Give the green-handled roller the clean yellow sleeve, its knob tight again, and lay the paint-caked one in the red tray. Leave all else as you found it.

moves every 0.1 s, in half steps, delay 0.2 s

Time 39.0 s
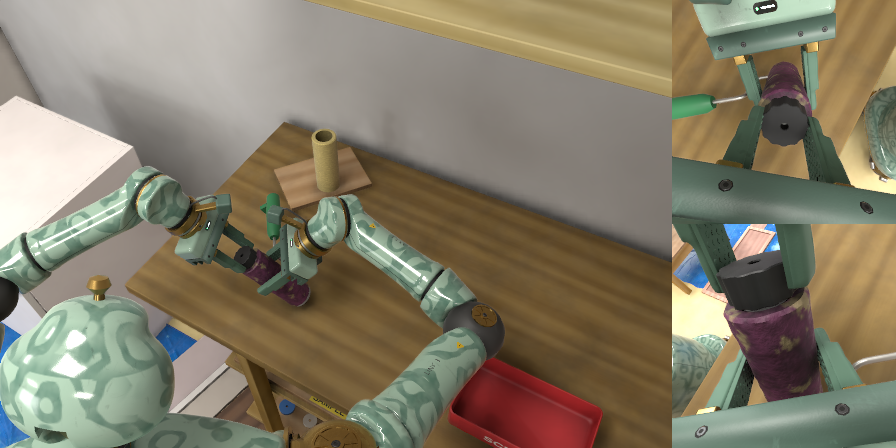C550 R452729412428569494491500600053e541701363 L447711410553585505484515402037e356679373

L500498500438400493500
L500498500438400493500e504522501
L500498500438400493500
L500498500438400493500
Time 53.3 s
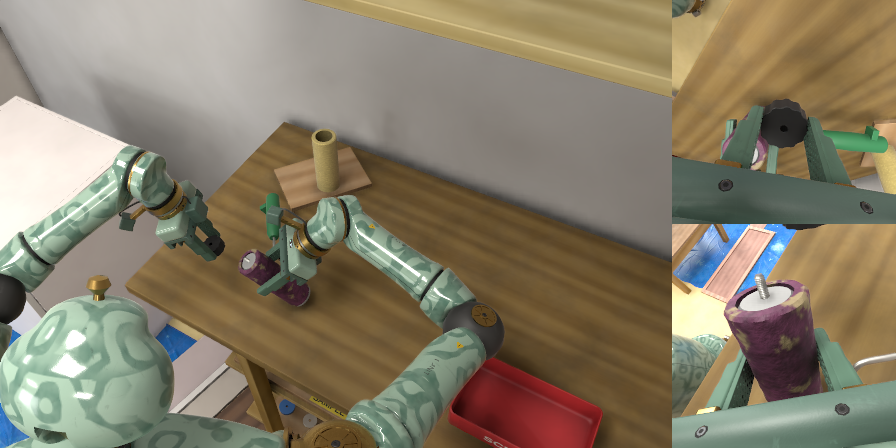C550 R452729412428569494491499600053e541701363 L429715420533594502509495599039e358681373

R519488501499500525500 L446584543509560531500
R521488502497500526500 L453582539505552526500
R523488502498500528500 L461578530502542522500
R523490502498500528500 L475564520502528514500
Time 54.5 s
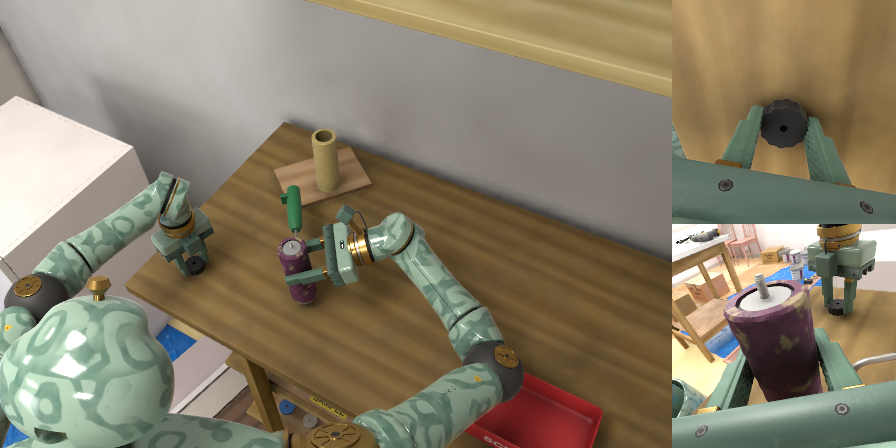C550 R465723413403523492491498600053e548711351 L411749435499600500574501567039e373687374

hold
hold
L500500500500500500513
hold
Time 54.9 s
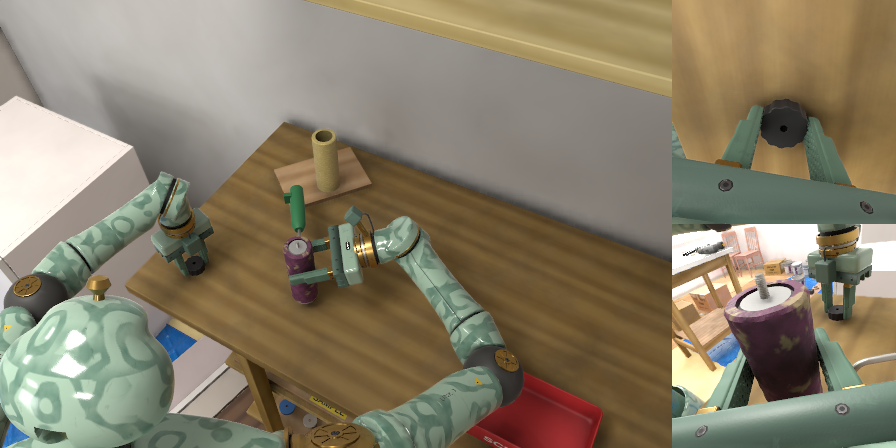C550 R466722413402519492491498600053e548712351 L411749435499600500574500568039e372687374

hold
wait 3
L499490498
L499476498
L508460498501508496500
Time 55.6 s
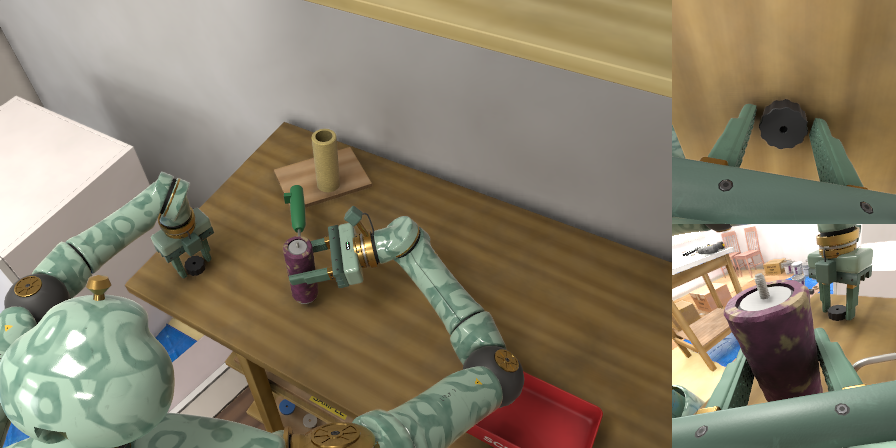C550 R466722413402519492491498600053e548712351 L411749435499600500574500568052e373688374

L520448496503522489500
L534446494507540481500
L549458490513558473500
L557466488518568470500e462512499
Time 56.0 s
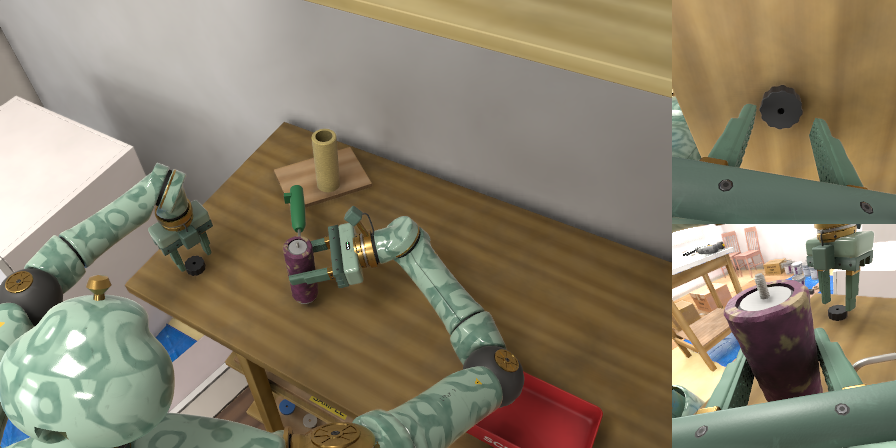C550 R466722413402519492491498600053e548712351 L413741435503600501579497562052e370683374

L559470487522570469500
L561476488526568469500
L561482488533566472500
L559490487538566472500
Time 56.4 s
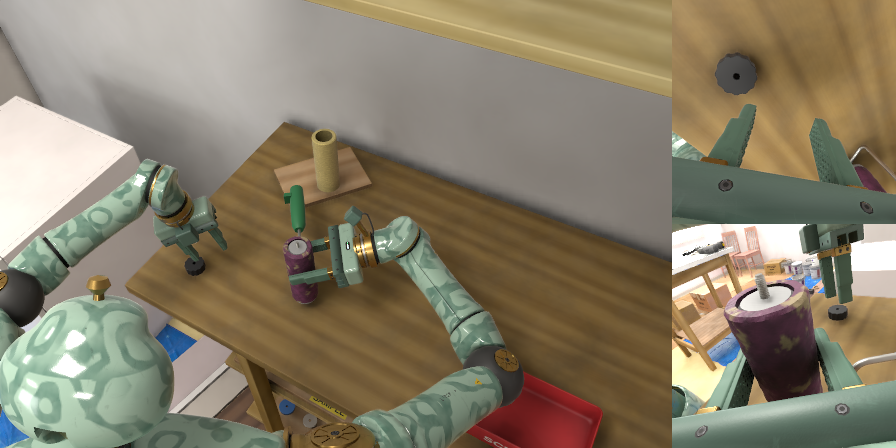C550 R466722413402519492491498600053e548712351 L424733432526596507595473516052e363684374

L559496487540564474500
L559504487545560474500
L559512487548558473500
L557520488551554475500
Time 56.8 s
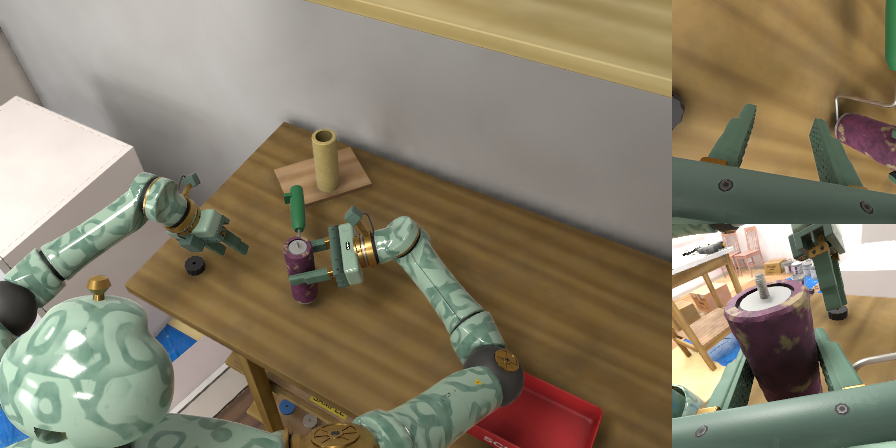C550 R466722413402519492491498600053e548712351 L438730430550586513582458460052e358691373

L556528486556550477500
L554530486558546479500
L550528487555542480500
L541522490546532485500
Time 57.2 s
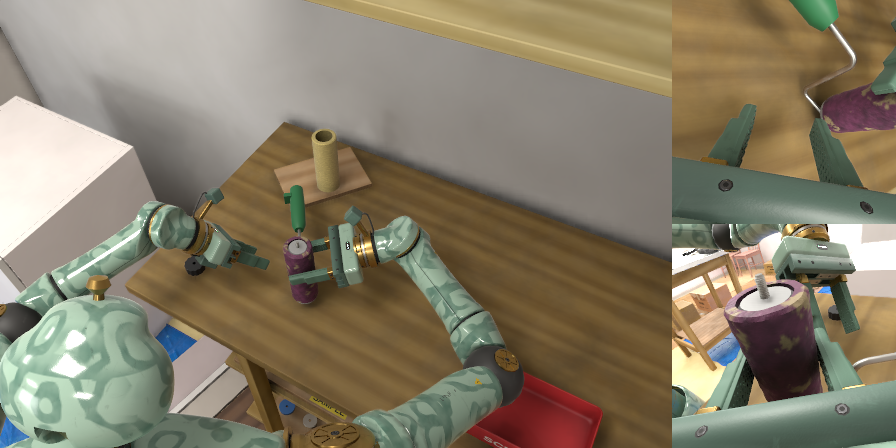C550 R466722413402519492491498600053e548712351 L451734427571568518548471417052e357704370

L527516492533518490500
L515508496519510494500
hold
hold
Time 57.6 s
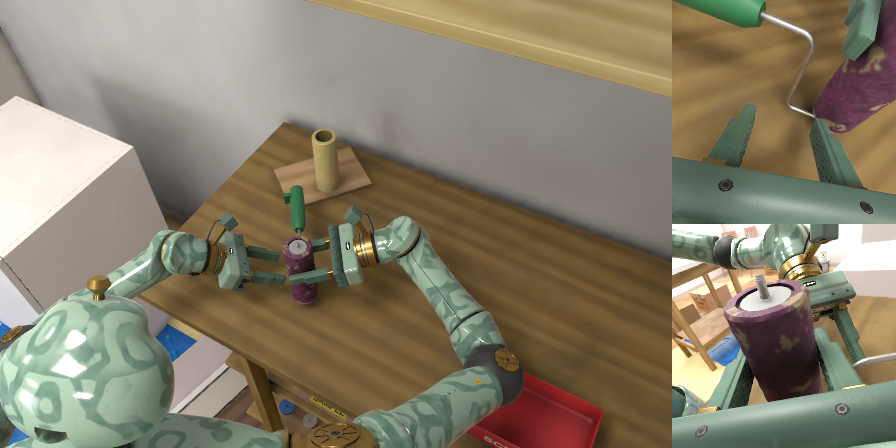C550 R466722413402519492491498600053e548712351 L459739425582553520525498403052e359714366

hold
L499500498500500500469
hold
hold
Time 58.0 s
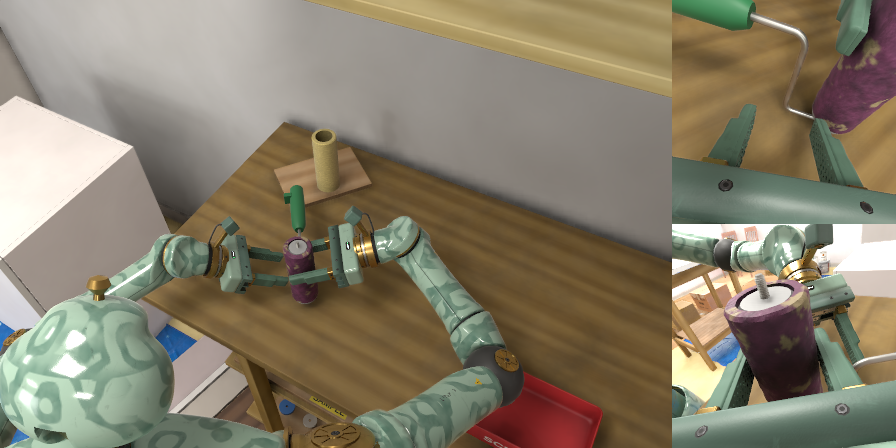C550 R466722413402519492491498600053e548712351 L460740425583552520523501403052e360715366

hold
L511504501
L531512506499500498500
L546520507
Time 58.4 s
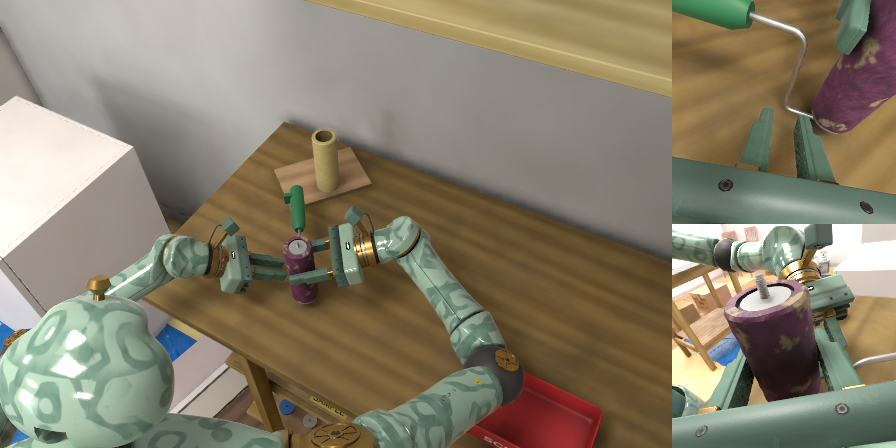C550 R466722413402519492491498600053e548712351 L460740425583552520523501403021e359715366

L551524510
L542520509502500499500
L526512505
L513506500
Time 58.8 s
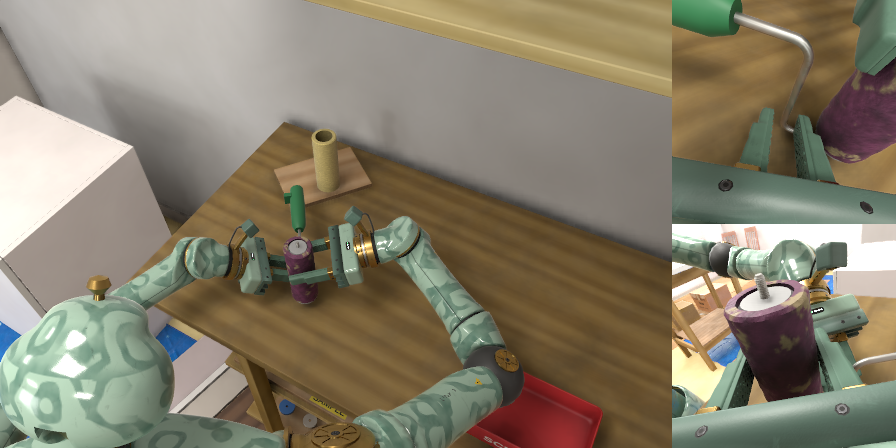C550 R466722413402519492491498600053e548712351 L469744426584551520522500403021e369716366

hold
hold
hold
L500500500500500500479
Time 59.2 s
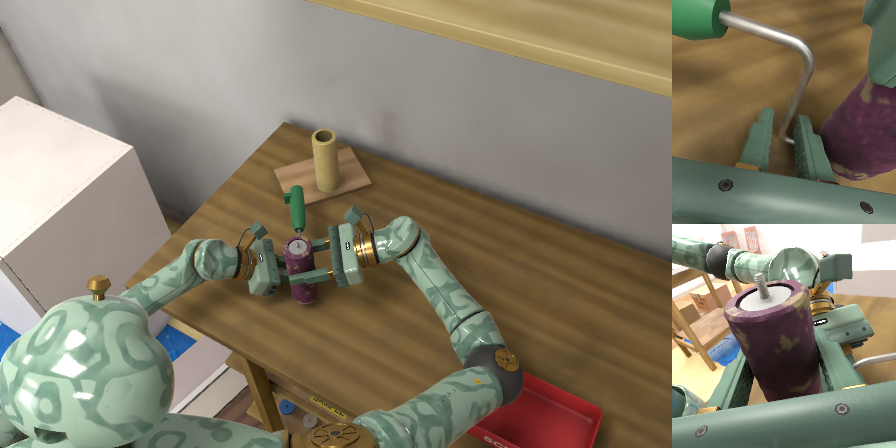C550 R466722413402519492491498600053e548712351 L473746427584550520522501403021e374717366

hold
hold
hold
hold
L498500501
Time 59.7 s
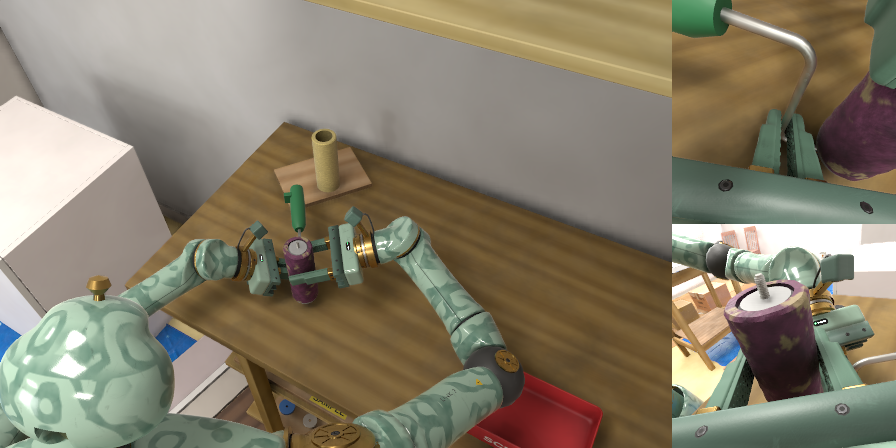C550 R466722413402519492492497600053e548712351 L473746427584550519523500403008e374717366

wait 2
R500498500
R500492500
R500480500
R499466498
R501454496
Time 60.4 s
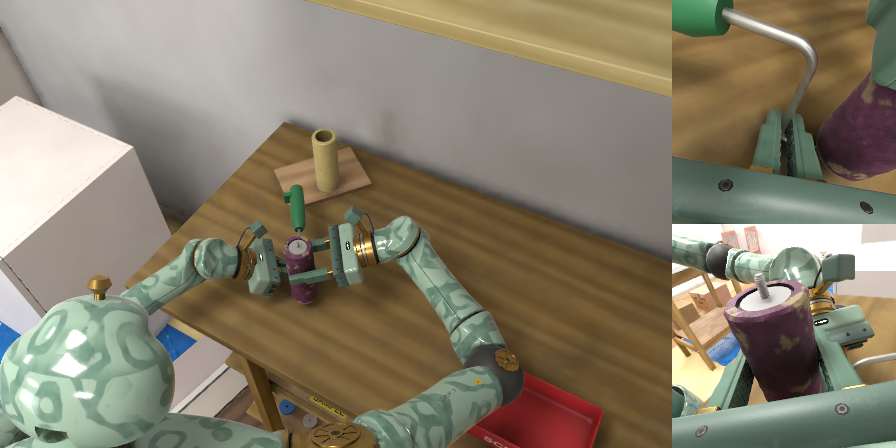C550 R466722413402519492491498600053e548712351 L473746427584550519523499403008e374717366

R501446496 L496512501
R501448498
R499456498
R501466498
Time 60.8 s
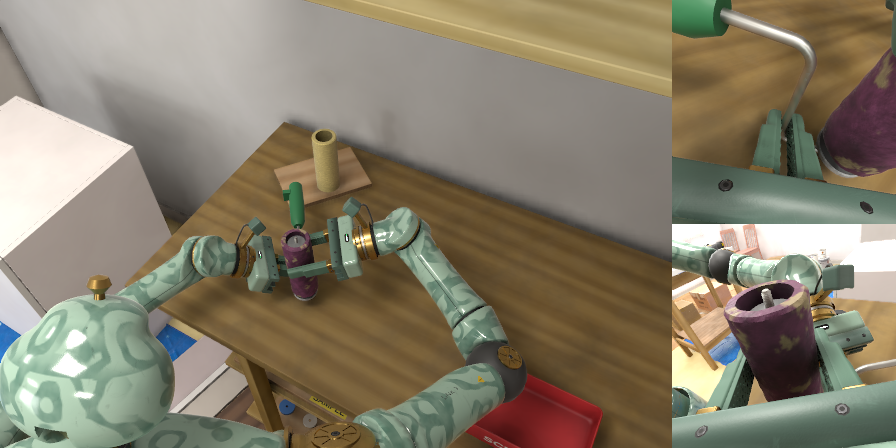C550 R466717413403521492492499600053e549710351 L473743427585549518522498402008e373716366

hold
hold
hold
R499468496
R501456496
